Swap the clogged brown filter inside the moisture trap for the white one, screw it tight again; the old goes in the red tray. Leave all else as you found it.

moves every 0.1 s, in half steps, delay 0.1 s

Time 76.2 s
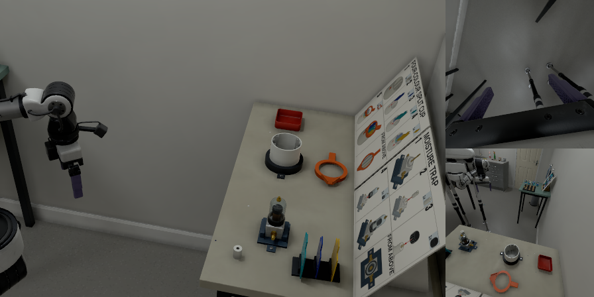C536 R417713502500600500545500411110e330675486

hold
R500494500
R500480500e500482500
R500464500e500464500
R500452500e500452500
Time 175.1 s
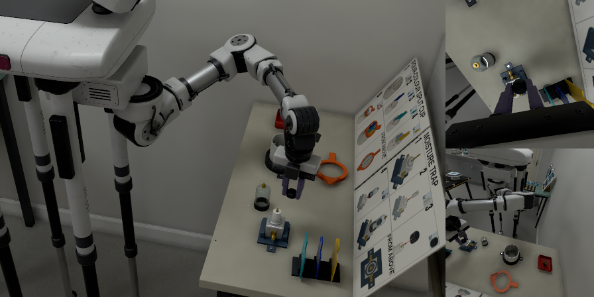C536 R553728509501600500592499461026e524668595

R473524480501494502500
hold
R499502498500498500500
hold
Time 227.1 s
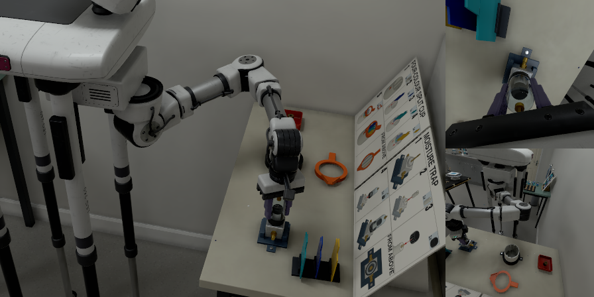C536 R546739504501600499402500480041e529684593

R497502500501616502500e503514498
R497502500501616502500
R497502500501616502500
R497502500503616500500e505516494
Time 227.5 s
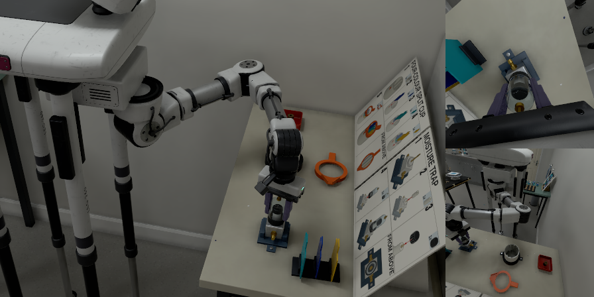C536 R546739504500600499419501559041e529688593

R497502500503616500500
R497502500503616500500e504508495
R497502500503616500500
R497502500503616500500e503512498
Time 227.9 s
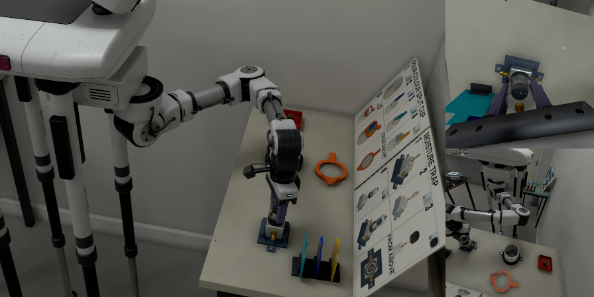C536 R546739504500600499489501599041e530692593

R496502501503612500500
R497502502503594500500e502504496
R497502502503570500500
R497502502503538500500
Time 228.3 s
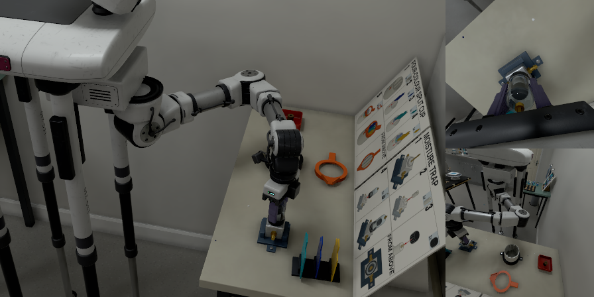C536 R546740504500600499561501579041e530694592

hold
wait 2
R500500500500500500500
hold
hold
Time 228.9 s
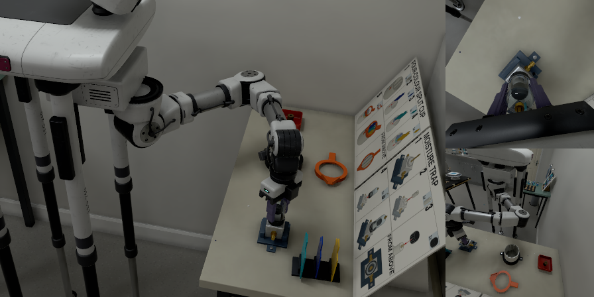C536 R546740504500600499574500568041e530695592

hold
R498500501500498500514
R497502502503494500500
R497502502503476500500
R497502502502452499500
R498502501502420499500e500490500
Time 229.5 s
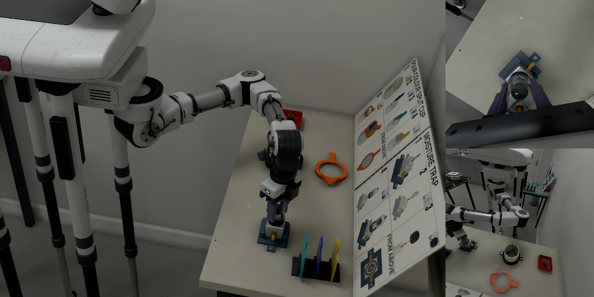C536 R546740504500600499569500572041e530695592

R498502501502396499500
R500500500502386499500e498480504
R500500500500384500500
R500498500500384500500e496480505
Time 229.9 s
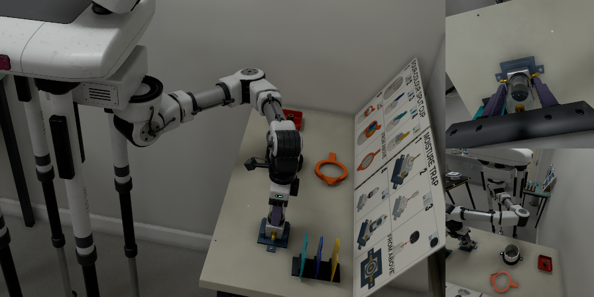C536 R545740504500600500519500598055e530692593

R500498500500384500500
R500500500502386499500e498480501
R500502500502384499500
R500500500502384499500e499480498
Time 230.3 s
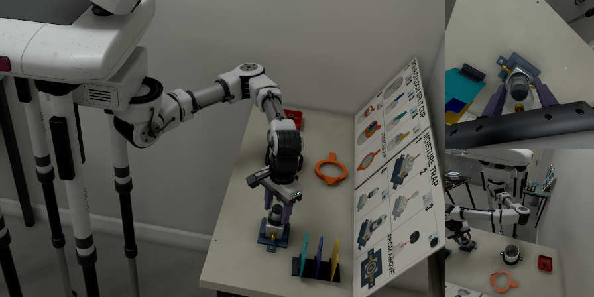C536 R545740504500600500432500574055e530689593

R500500500499384498500
R500500500499386498500e496478501
R500500500500386500500
R500498500500384500500e496474498
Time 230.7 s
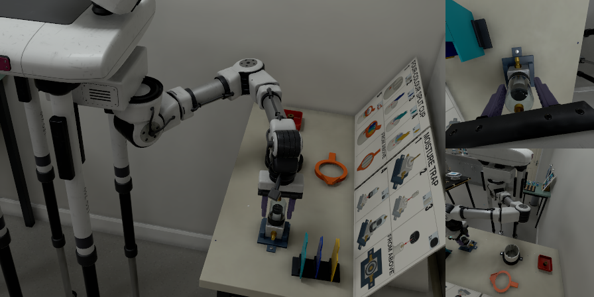C536 R545740504500600500400500500055e529685593

R500500500500384500500
R500500500502384499500e496474501
R500500500500384500500
R500500500499384498500e493472500
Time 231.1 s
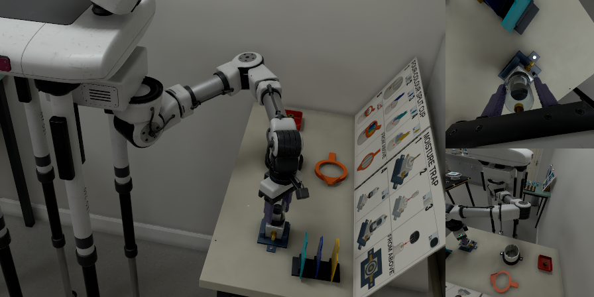C536 R545740504500600500433500426055e528680593

R500500500499384498500
R500500500502386499500e495470496
R500500500500386500500
R500500500500384500500e492466496
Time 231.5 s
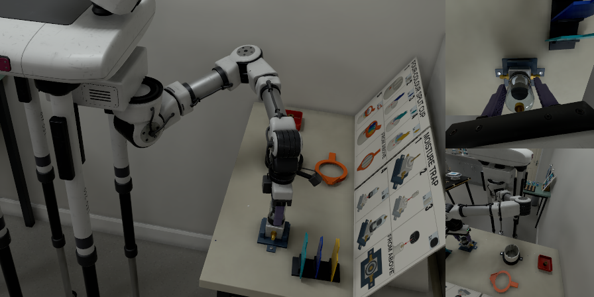C536 R545740504500600500499500400055e527675592

R500500500500388500460
R500498500500408500460
R500500500499436498460
R500500500500486500500
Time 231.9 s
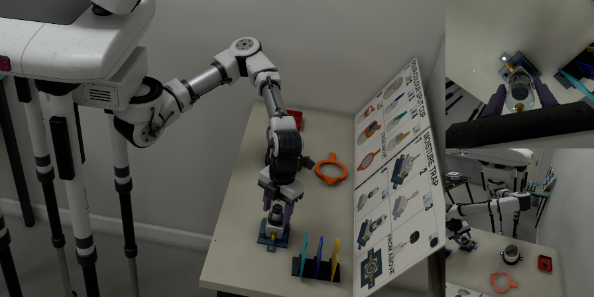C536 R545740504500600500576500435055e526669591

R500500500500534500460e501504502
R498500501500578500460
R498500501501604502490
R498500501501616502490e508530504
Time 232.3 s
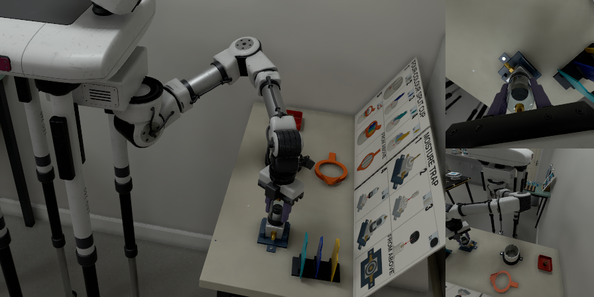C536 R546740504500600500572500430041e526670592

R497500500501618502490
R498500501501616502500e506524501
R498500501501616502500
R498500501501618502500
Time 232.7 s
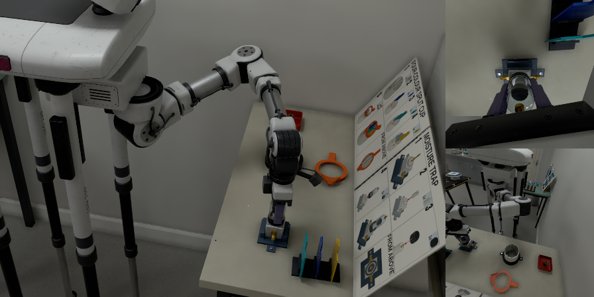C536 R546740504501600500489500401041e527676593

R498500501501618502500e506526501
R498500501501616502500
R498500501502616503500e506520495
R498500501502616503500
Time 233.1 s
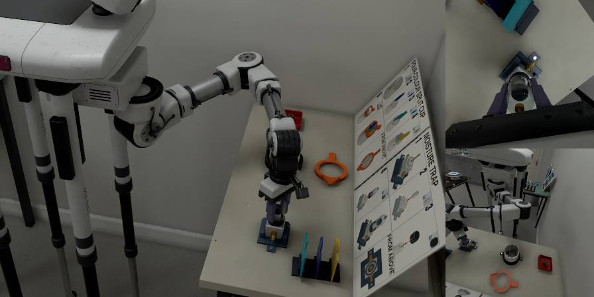C536 R546740504501600499419500442041e528682593

R498500501501616502500e505518494
R498500501501616502500
R498500501503616500500e505516494
R498500501503616500500
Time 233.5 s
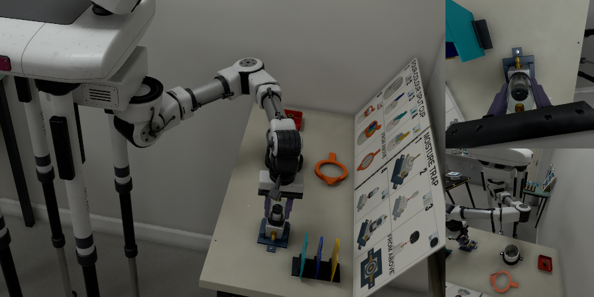C536 R546740504500600499402501521041e529686593

R498500501503616500500e503514498
R498500501503616500500
R498500501503616500500e503512498
R498500501503616500500
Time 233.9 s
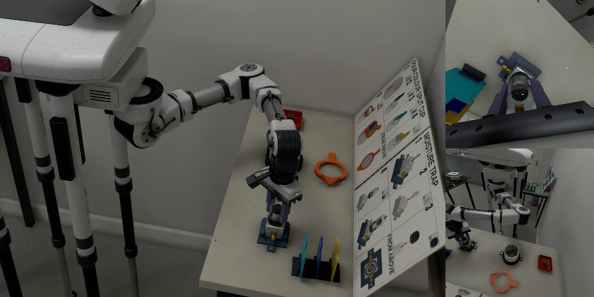C536 R546740504500600499450501586041e530690593

R498500501503616500500e503510498
R498500501503616500500
R498500501503612500500e504510495
R498500501503594500500
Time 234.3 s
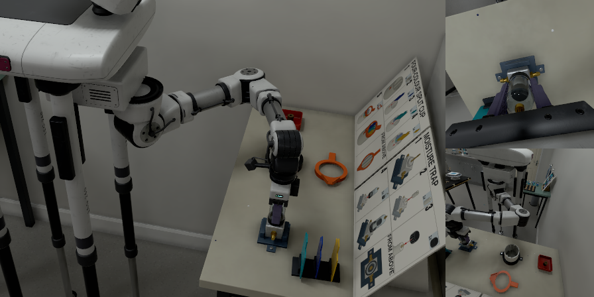C536 R546740504500600499520501598041e530694593

R498500501503568500500
R498500501503538500500
Re502492496
hold
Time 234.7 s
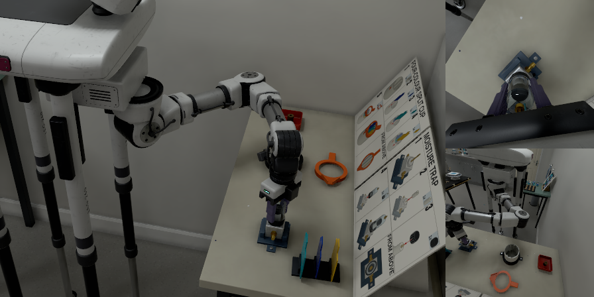C536 R546740504500600499572500570041e530696592

hold
R498500501503498500514
R498500501502494499500
R498500501502474499500
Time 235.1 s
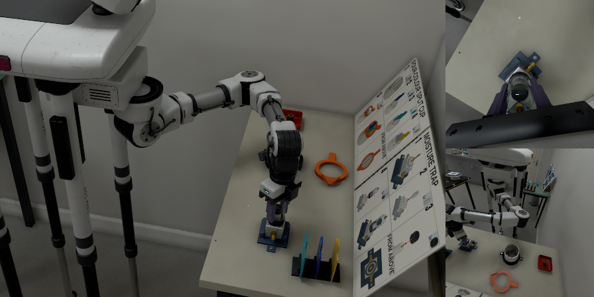C536 R546740504500600499574500568041e530695592

R498500501503450500500
R500500500501420502500e500484497
R502500499500398500500
R500500500500388497500
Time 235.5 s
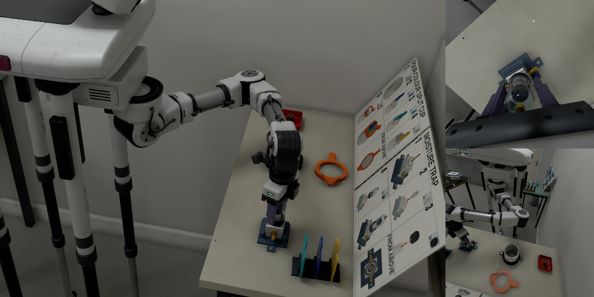C536 R545740504500600500555500584055e530694592

R500500500502386499500e500488500
R500500500500384500500e497478502
R500500500500384500500
R500500500502384499500
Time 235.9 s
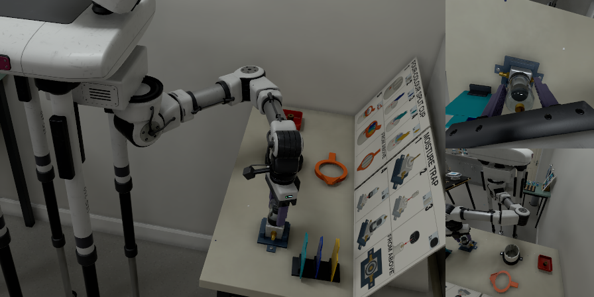C536 R546740504500600500468500595055e530690593

R502498499502384499500e498482504
R500500500500384497500
R498500501499384498500e495482504
R500500500500386500500
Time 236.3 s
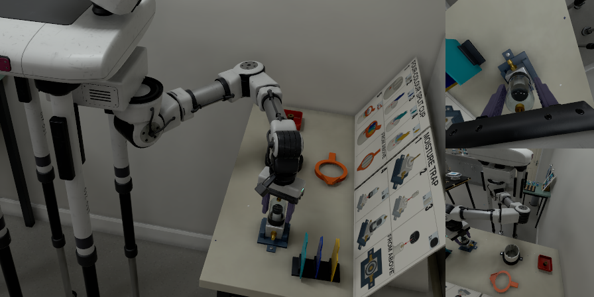C536 R546740504500600500408500540055e530687593

R500500500500386500500e497478500
R500500500500384500500
R500500500500384500500e496476501
R500500500500384500500
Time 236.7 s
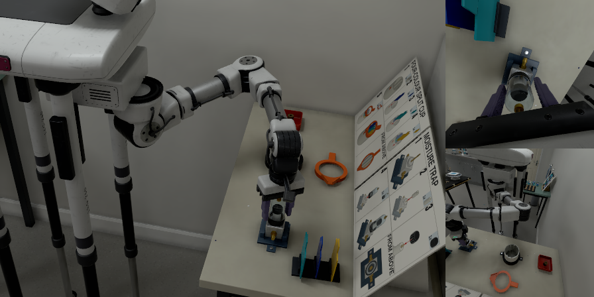C536 R545740504500600500409500460055e529683593

R500500500502384499500e496472498
R500500500502384499500
R500498500500386497500e495472496
R500500500499386498500
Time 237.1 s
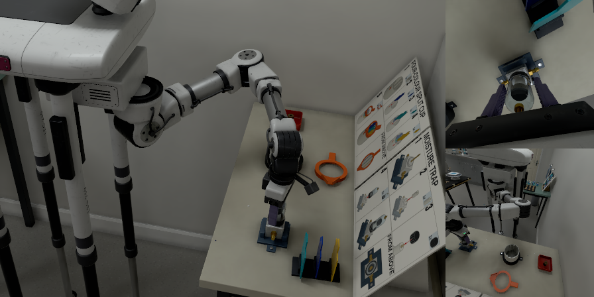C536 R545740504500600500468500405055e528678592

R500500500499384498500e492470499
R500500500500384500500
R500498500500388500460e494470495
R500500500500408500460
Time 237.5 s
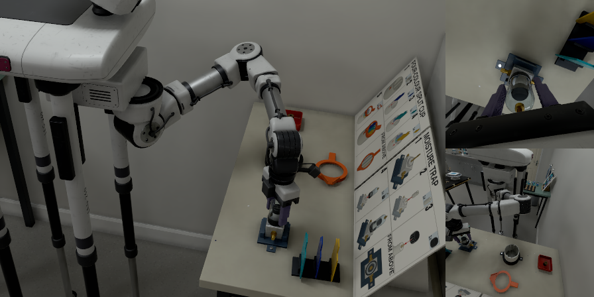C536 R545740504500600500549500413055e527672592

R500500500499436498460
R500500500500484500500e497492500
R500500500500530500500
R498500501500570500460
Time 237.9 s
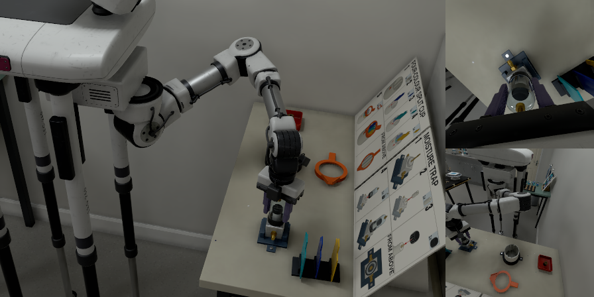C536 R546740504500600500582500443042e526669591

R498500501501596502490e506526505
R498500501501606502490
R498500501500608503490e505526504
R498500501501608502500
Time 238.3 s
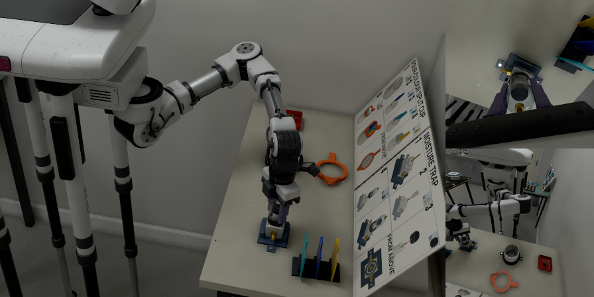C536 R546740504501600500544500410041e527674592

R498500501501606502500e506522501
R498500501501606502500
R498500501501606502500
R498500501502606503500e506522498
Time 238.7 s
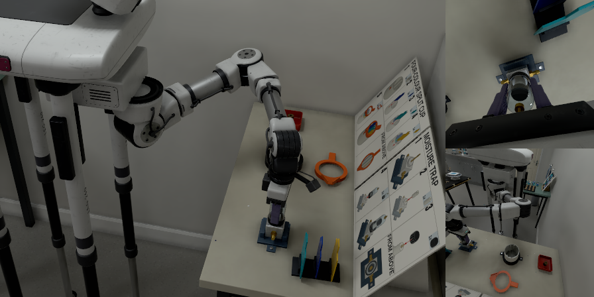C536 R546740504501600500469500405041e528679593

R498500501502606503500
R498500501501608502500e505518496
R498500501501608502500
R498500501501606502500e503514498
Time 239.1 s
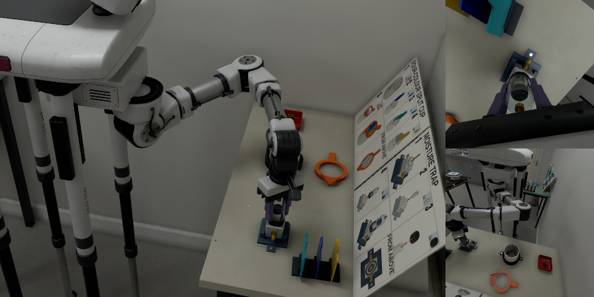C536 R546740504501600499408500461041e529684593

R498500501501606502500
R498500501503606500500
R498500501503606500500e505516494
R498500501503606500500
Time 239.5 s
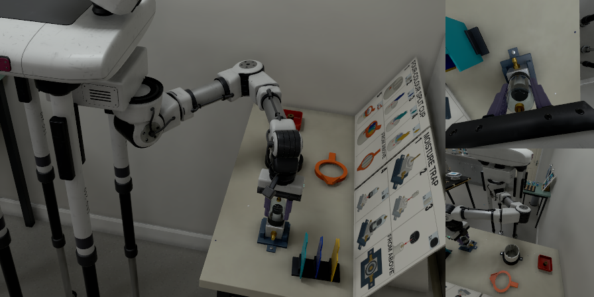C536 R546740504501600499404501527041e529688593

R498500501503604500500e504508495
R498500501503594500500
R498500501503580500500
R498500501503568500500
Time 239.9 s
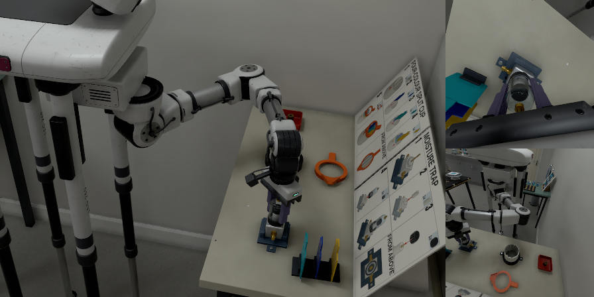C536 R546740504500600499448501585041e530691593

R498500501503562500500e502500499
R498500501503556500500
R498500501503550500500
R498500501503546500500
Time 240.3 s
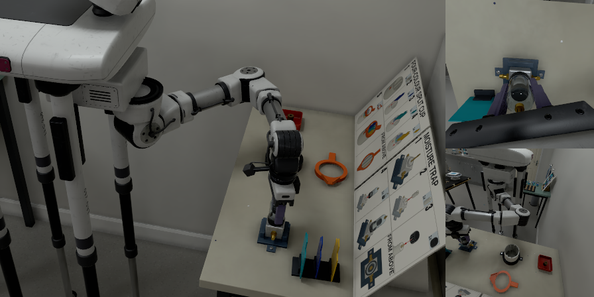C536 R546740504500600499498501600041e530692593

R498500501503540500500
R498500501503526500500
hold
hold
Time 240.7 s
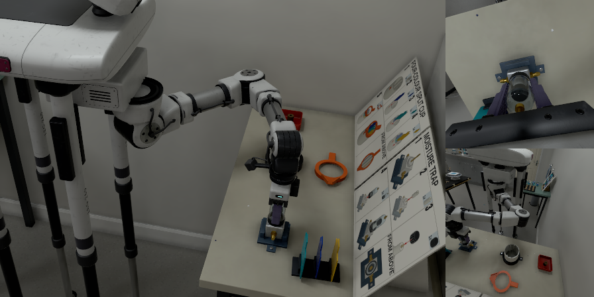C536 R546740504500600499522501598042e530694593

R498500501502506499529
hold
hold
hold
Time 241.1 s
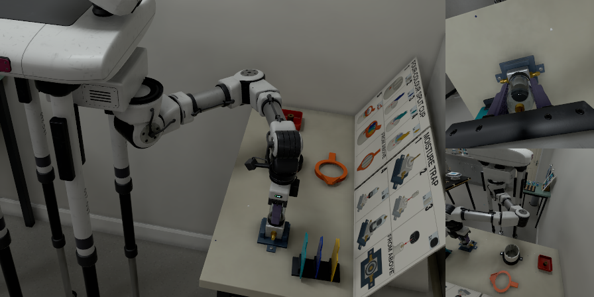C536 R546740504500600499523501597042e530694593

hold
hold
R502496499
R502478499e500482500
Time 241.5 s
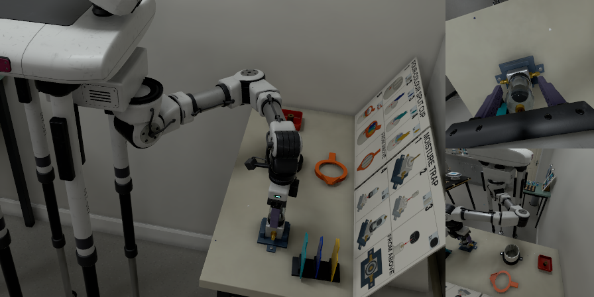C536 R545740504500600500525500597070e530694592

R500454500e501470494
R498426501e494436499
R500406500e490418497
R500396500e490422493
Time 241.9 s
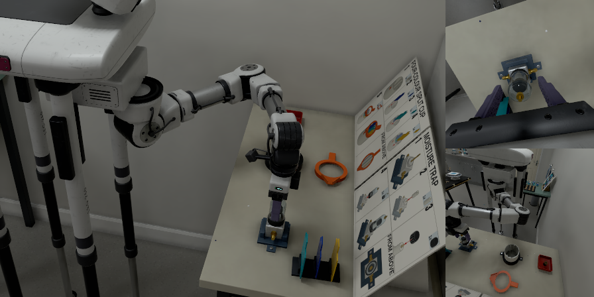C536 R545734504500600500525500597070e530687592

R500398500e485424493
R500418500e479422495
R500442500e483444497
R500470500e492476499
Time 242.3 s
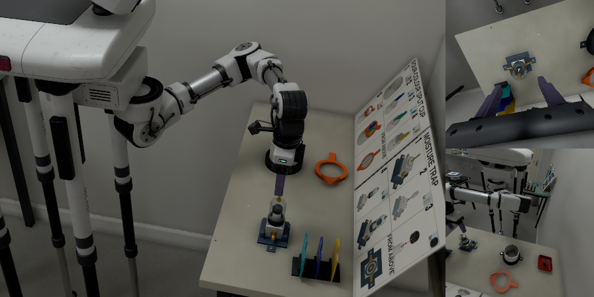C536 R545711504501600500525500597070e527670591

hold
hold
R500500500
hold
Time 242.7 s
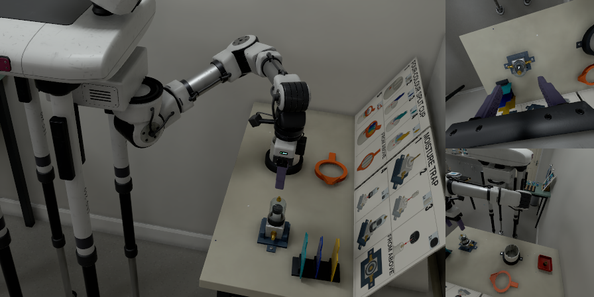C536 R545708504501600500525500597070e526667591

hold
hold
hold
hold
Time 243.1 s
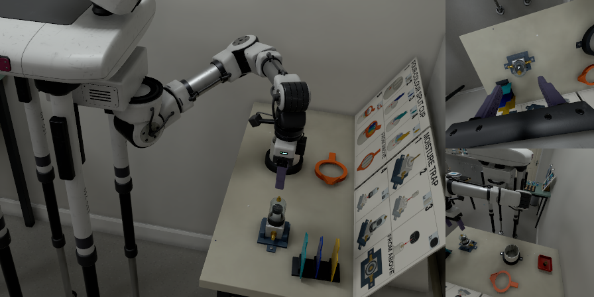C536 R545708504501600500525500597070e526667590

hold
hold
hold
hold
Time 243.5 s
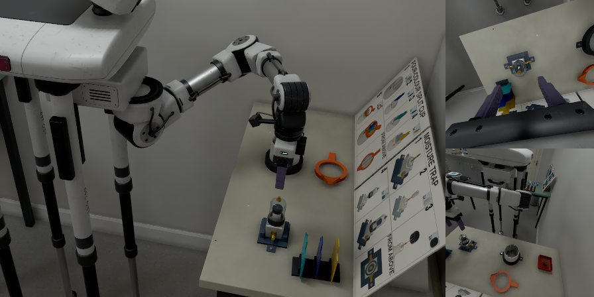C536 R545708504501600500525500597070e526667590

done
